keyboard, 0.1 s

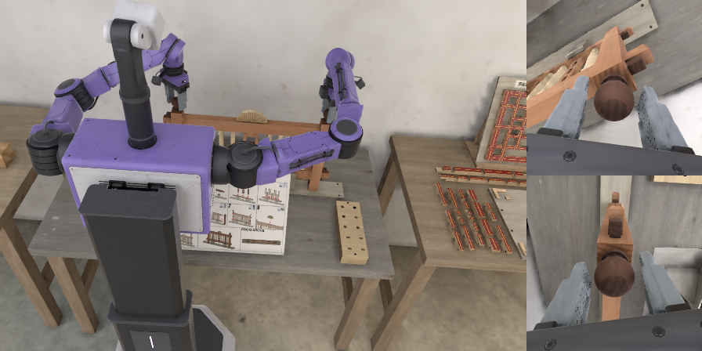R 294 886 1248, -1 100 0, 20 0 -98, 52. L -247 886 1267, 0 100 0, -75 0 66, 52. Base. Camera 1276, 5 69 72, 100 -7 0

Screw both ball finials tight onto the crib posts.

R> r1 q12
